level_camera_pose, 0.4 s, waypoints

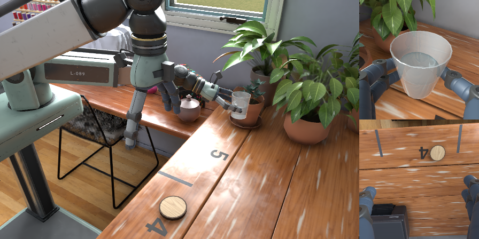R -51 307 470, 0 100 0, 50 0 87, 126, tips 0 -75 146, 12 74 147, -12 74 147. L 218 513 897, 89 38 -23, -20 -11 -97, 55, tips 0 37 145, 12 -36 146, -12 -34 147. Camera 688, 0 54 84, 100 0 0
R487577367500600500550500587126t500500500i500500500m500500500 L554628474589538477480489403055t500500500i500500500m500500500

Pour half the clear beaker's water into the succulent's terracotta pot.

L557628477590540482490479403040t500483497i500513498m500513498
